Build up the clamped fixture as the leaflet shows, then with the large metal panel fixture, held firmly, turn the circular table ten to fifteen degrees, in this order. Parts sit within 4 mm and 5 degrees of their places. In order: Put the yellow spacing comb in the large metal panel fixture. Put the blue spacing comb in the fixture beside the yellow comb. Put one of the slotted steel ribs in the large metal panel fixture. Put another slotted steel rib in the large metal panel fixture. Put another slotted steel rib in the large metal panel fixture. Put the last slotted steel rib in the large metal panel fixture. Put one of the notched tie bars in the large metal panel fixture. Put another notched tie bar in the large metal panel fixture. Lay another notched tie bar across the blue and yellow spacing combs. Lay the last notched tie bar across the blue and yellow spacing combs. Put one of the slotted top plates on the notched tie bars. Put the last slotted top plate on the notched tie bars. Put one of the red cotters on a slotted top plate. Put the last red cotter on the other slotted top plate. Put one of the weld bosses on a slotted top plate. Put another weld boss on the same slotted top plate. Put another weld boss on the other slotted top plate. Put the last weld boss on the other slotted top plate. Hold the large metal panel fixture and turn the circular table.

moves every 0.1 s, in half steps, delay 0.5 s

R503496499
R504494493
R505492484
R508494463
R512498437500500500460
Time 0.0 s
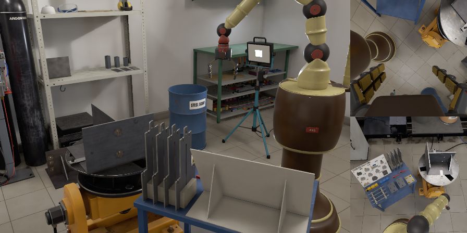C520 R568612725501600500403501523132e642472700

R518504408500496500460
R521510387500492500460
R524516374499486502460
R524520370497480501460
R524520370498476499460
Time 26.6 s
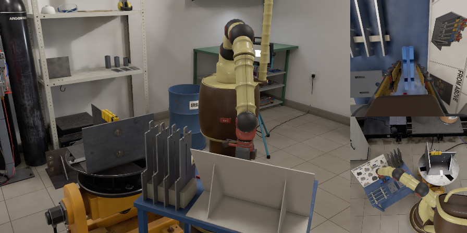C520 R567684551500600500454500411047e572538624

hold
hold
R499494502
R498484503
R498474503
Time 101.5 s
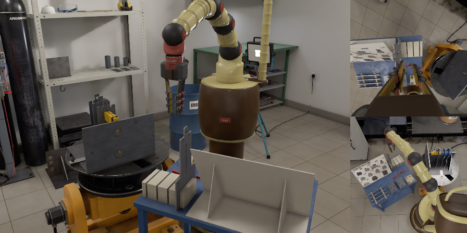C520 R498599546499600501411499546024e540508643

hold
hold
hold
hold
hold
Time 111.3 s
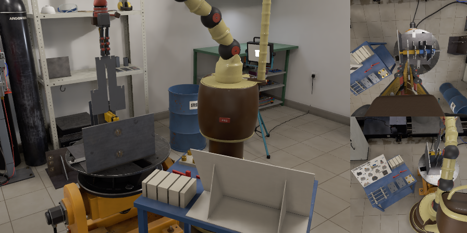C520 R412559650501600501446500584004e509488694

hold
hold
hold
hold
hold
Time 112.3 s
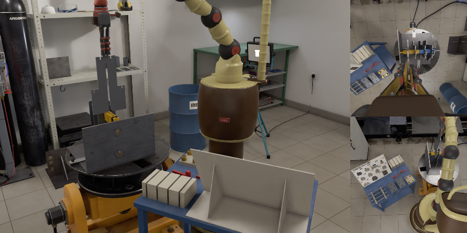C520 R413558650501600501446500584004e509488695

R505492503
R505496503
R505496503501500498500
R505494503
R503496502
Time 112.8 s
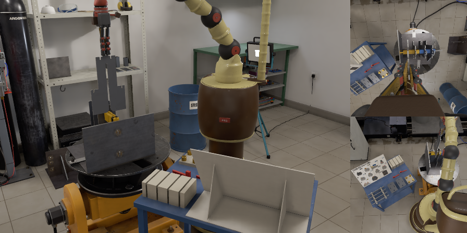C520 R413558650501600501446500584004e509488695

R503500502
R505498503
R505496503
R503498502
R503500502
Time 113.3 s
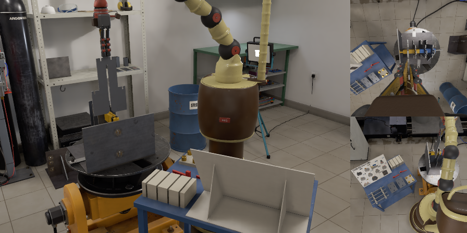C520 R413560650502600501446500584005e509489694

R503500502
R505496503
R505496503
R505496503
R503492502
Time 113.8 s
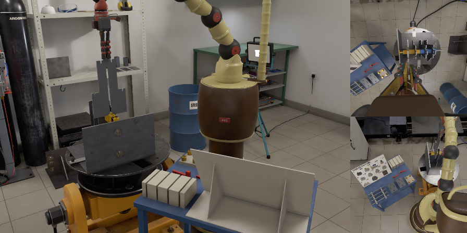C520 R413563650501600501446500584004e509489694

hold
hold
hold
R503498502
R503512502
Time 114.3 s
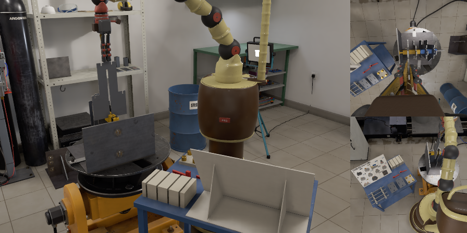C520 R413566650501600501446500584005e509489694

R503536502
R503552502
R503566502
R503566502
R503564502
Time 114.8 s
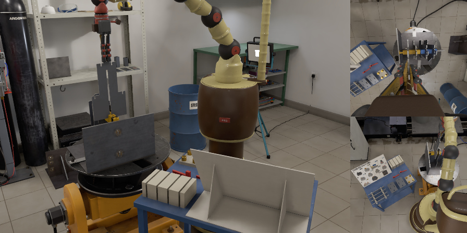C520 R413567650501600501446500584004e509489694

R505564503
R505566503
R503566502
R502564501
R503566502
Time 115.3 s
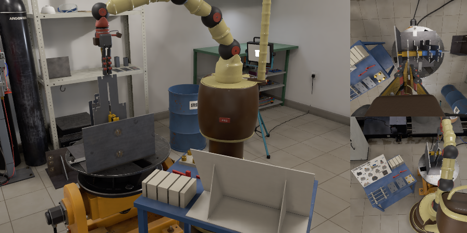C520 R413584650502600501446500584005e507492693

R503566502
R503560502
R503546502
R503530502
R503514502
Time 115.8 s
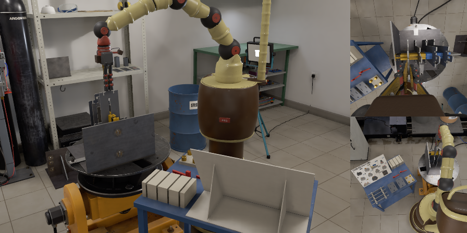C520 R413605650502600501446500584005e503498692

R503504502
R502498501
R502496501
hold
hold
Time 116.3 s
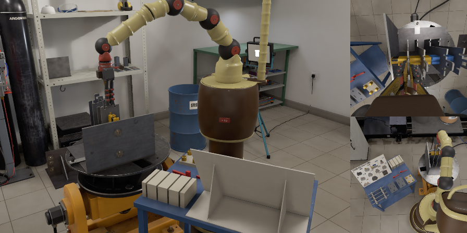C520 R413623650501600501446500584005e499505690

R502488501
hold
hold
hold
R503488502
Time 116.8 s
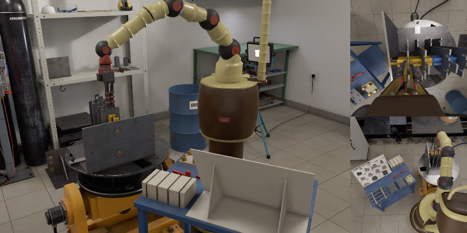C520 R413625651501600501446500584004e498507689

hold
hold
hold
hold
R502496501500500500518
hold
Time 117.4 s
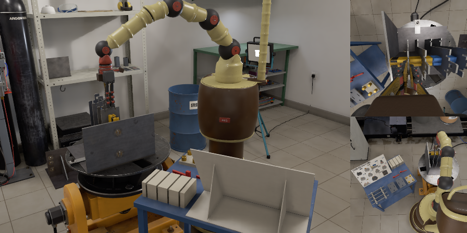C520 R413625650502600501446500584004e498507689

hold
hold
R503496502
hold
hold
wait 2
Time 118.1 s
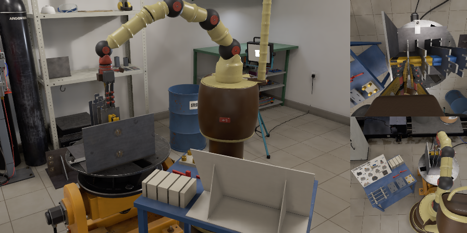C520 R413625650501600501446500584008e498507689

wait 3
R502498501
hold
R502496501
hold
hold
R502488501
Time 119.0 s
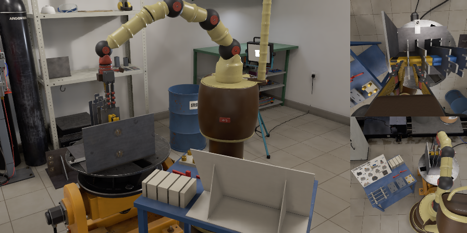C520 R413625651502600501446500584024e498507689

R502476501
R503460502
R508450502
R520454498
R535466493
R561472488500496500500
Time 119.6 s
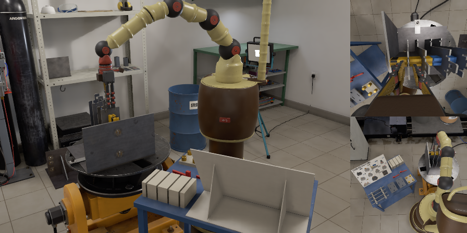C520 R413625650502600501446500584024e498507689

R587474482500494500497
R611472478500490500500
R622472475500484500500
R627474476498476499500
R629476475499470497500
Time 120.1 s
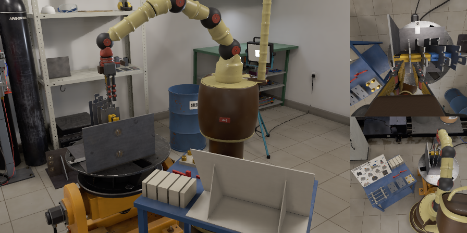C520 R416615650501600501446500584024e502501690

R629478475501466498500
R629480472501462498500
R631486471499460497500
R630492470499460497500
R630498470499460497500
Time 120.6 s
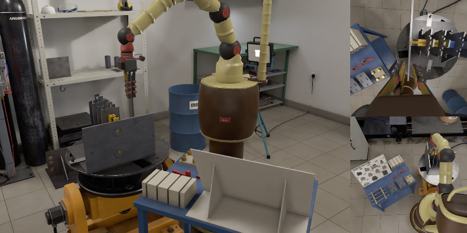C520 R444609643500600501436499577021e521486691

R631504469499458497500
R629510468499458497500
R627518467501460498500
R626528466501460498500
R623536462499458497500
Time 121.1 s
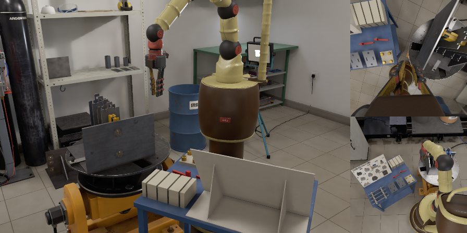C520 R478606635499600501414499551021e542475693

R620544463498458496500
R617552465498460496500
R613558463499460497500
R611562462499458497500
R609562458497458498500
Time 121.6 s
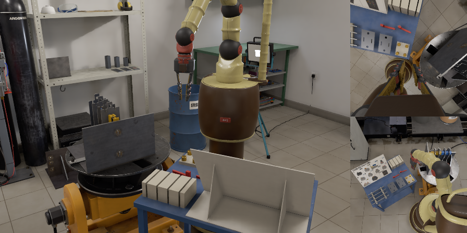C520 R511610626499600502401499516021e556472692

R608564460498460496500
R609562458498460496500
R609562458499460497500
R608560455498458499500
R608560453497458498500
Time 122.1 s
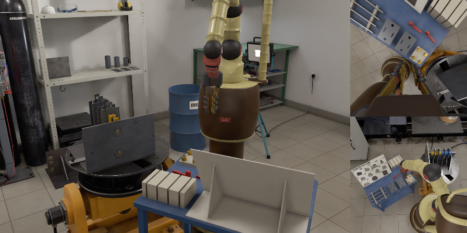C520 R542624616499600502402499479021e564477682

R606560452498460496500
R606560452498460496500
R607558450498462496500
R606558447499464497500
R604558448499468497500
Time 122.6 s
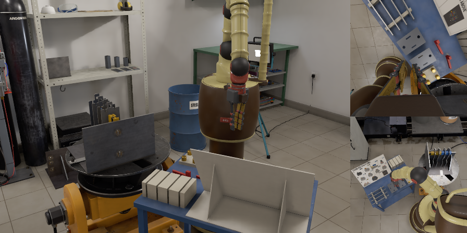C520 R570641605498600501416499445021e575487666

R600558450498474496500
R589552456497482498500
R578548463497488498500
R562542470497492498500
R547536477
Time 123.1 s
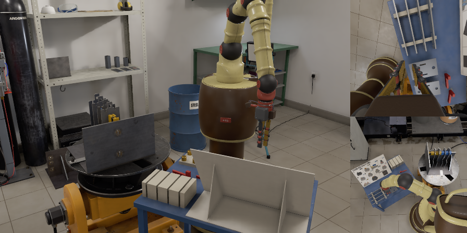C520 R598658592499600501440500420021e590502651

R528526484499498497500
R514518492
hold
hold
R499496502
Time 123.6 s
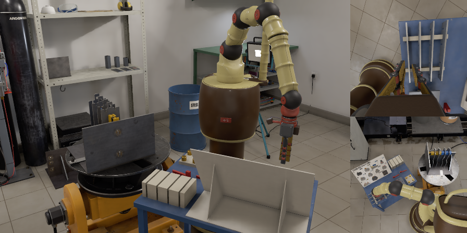C520 R620672580499600501454500411021e604517641

hold
hold
hold
R497496501
R495496501
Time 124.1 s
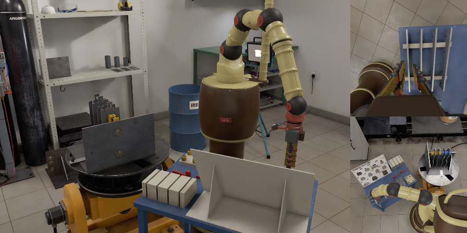C520 R624676578500600501455500411021e606522639

hold
hold
hold
hold
hold
hold
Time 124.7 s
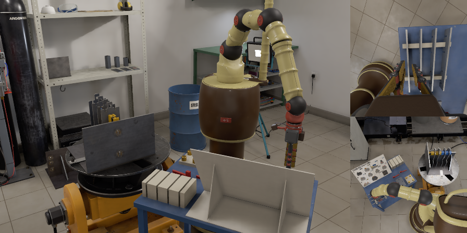C520 R624676578500600500454500411021e606522639

R500506504
R500518504
R500532504
R500538504
R500532504
R499520502
R499508502
R498500503
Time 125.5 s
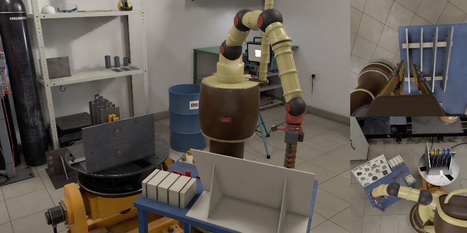C520 R624679578500600500455500411021e606524638

hold
R499496502499500502479
hold
hold
hold
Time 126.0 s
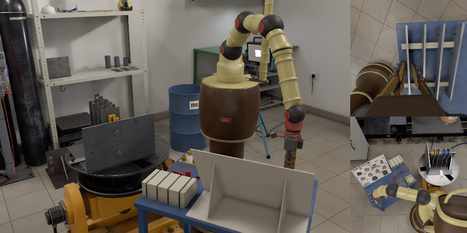C520 R624686578500600500455500411021e607530636

hold
hold
hold
hold
hold
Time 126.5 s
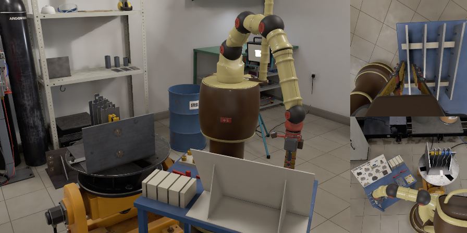C520 R624686578499600500454500411021e607530636

hold
R499494502
R499484502
R499474502
R499470502
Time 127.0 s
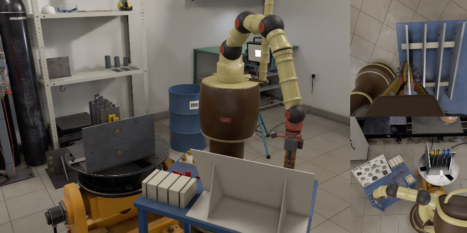C520 R624686578499600500454500411005e607530636

R499472502
R499480502
hold
hold
hold
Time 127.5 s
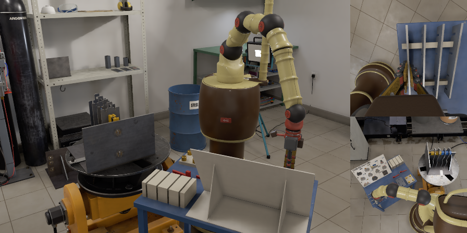C520 R624684578499600500454500411004e607528636

R499482502
R499468502
R499450502
R498440503
R493442503
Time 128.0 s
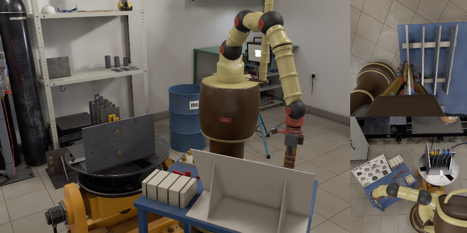C520 R624681579499600500455500411004e607526637

R484452507
R463460515
R440460522501502498500
R411458535
R393452543500504500500
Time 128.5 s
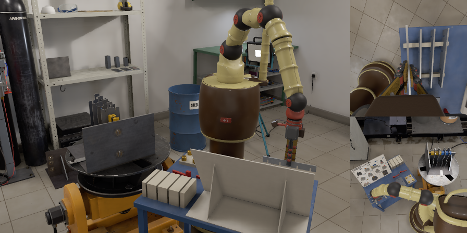C520 R624671578500600500455499411004e606519640

R382450546499506502500
R378454548501506503500
R378456548503508502500
R379456546502508501500
R378456548502508501500
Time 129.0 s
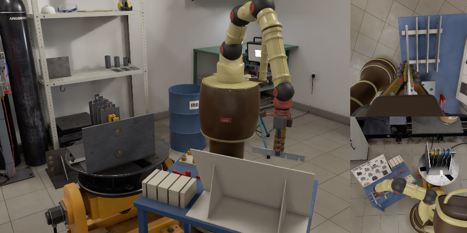C520 R609661584501600500454500411004e598509646

R377456550501510503500
R379456551501510503500
R379456551502510501500
R378456553503508502500
R378456553502508504500
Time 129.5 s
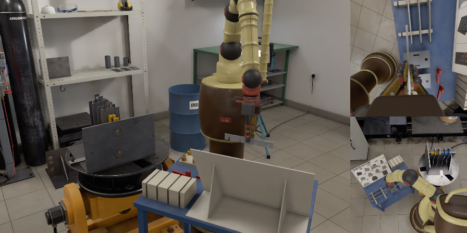C520 R578650596501600499448500415004e580495656

R378456555501510503500
R379456558502510501500
R380454556502510501500
R382456557501510503500
R382458560501508503500
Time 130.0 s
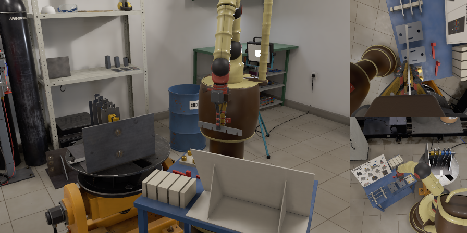C520 R546640610501600500441500419004e564486669

R385460564503508502500
R383460563503510502500
R382464565501510503500
R382468565501510503500
R381472566501508503500
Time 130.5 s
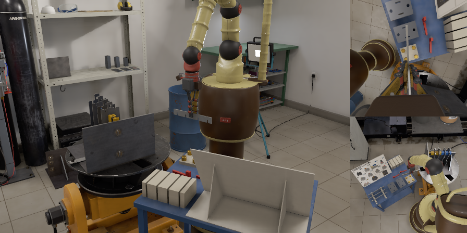C520 R515629625501600499434500425004e552480682

R381476566503508502500
R381478566503510502500
R382482565501510503500
R383486567501510503500
R382488569501510503500
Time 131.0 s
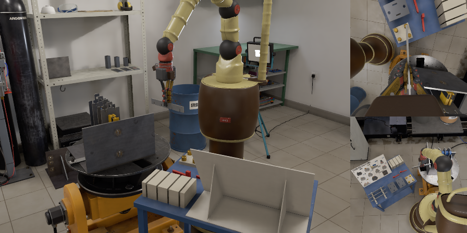C520 R484621642501600499428500430004e541478692

R380494568501508503500
R383508567502508501500
R387522565502508501500
R398546558501508503500
R413566548502508504500
